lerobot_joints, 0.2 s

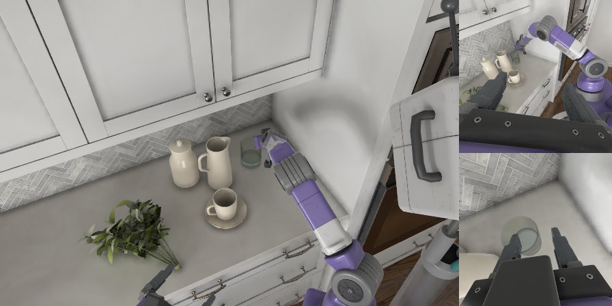R joints 15 45 -54 78 -123 -10 146, 456 -711 176, 36 -64 -68, -86 -50 1, 54. L joints 9 8 11 84 47 95 71, 378 85 537, -13 -92 -36, -94 23 -25, 94. Torso joints 335. Camera 151 367 1304, 26 -63 -73, -94 -35 -4
{"right_j1.pos": 15.3, "right_j2.pos": 44.6, "right_j3.pos": -53.6, "right_j4.pos": 78.5, "right_j5.pos": -123.4, "right_j6.pos": -10.1, "right_j7.pos": 146.5, "right_grip.pos": 58, "left_j1.pos": 9.3, "left_j2.pos": 7.6, "left_j3.pos": 10.6, "left_j4.pos": 84.5, "left_j5.pos": 47.0, "left_j6.pos": 95.1, "left_j7.pos": 71.0, "left_grip.pos": 100, "t1.pos": 334.6}

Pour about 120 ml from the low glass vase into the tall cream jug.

{"right_j1.pos": 15.8, "right_j2.pos": 49.7, "right_j3.pos": -57.3, "right_j4.pos": 73.2, "right_j5.pos": -120.6, "right_j6.pos": -13.0, "right_j7.pos": 148.9, "right_grip.pos": 58, "left_j1.pos": 9.4, "left_j2.pos": 7.6, "left_j3.pos": 10.5, "left_j4.pos": 84.7, "left_j5.pos": 47.0, "left_j6.pos": 95.2, "left_j7.pos": 70.8, "left_grip.pos": 100, "t1.pos": 335.7}
